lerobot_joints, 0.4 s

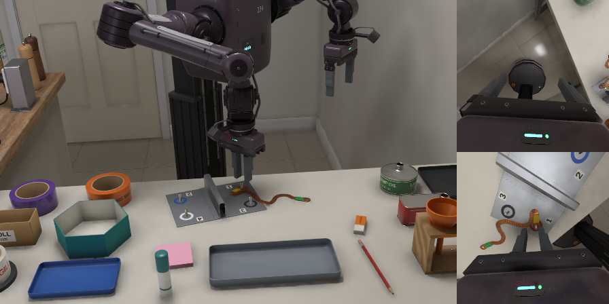R joints -8 109 -4 123 -69 9 41, 351 -396 49, 0 0 -100, -100 10 0, 23. L joints 119 5 -100 89 -84 29 173, 442 -41 188, 0 0 -100, 0 -100 0, 110. Torso joints 686. Camera 1049 -1385 723, -53 72 -45, 81 58 -5
{"right_j1.pos": -8.0, "right_j2.pos": 109.1, "right_j3.pos": -4.2, "right_j4.pos": 123.2, "right_j5.pos": -69.2, "right_j6.pos": 8.7, "right_j7.pos": 41.1, "right_grip.pos": 21, "left_j1.pos": 119.2, "left_j2.pos": 5.5, "left_j3.pos": -99.6, "left_j4.pos": 89.2, "left_j5.pos": -83.7, "left_j6.pos": 28.9, "left_j7.pos": 172.9, "left_grip.pos": 100, "t1.pos": 686.4}

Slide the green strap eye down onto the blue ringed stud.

{"right_j1.pos": -22.5, "right_j2.pos": 117.0, "right_j3.pos": 7.0, "right_j4.pos": 118.9, "right_j5.pos": -62.7, "right_j6.pos": 13.2, "right_j7.pos": 13.4, "right_grip.pos": 21, "left_j1.pos": 119.2, "left_j2.pos": 5.5, "left_j3.pos": -99.6, "left_j4.pos": 89.2, "left_j5.pos": -83.7, "left_j6.pos": 28.9, "left_j7.pos": 172.9, "left_grip.pos": 100, "t1.pos": 686.4}
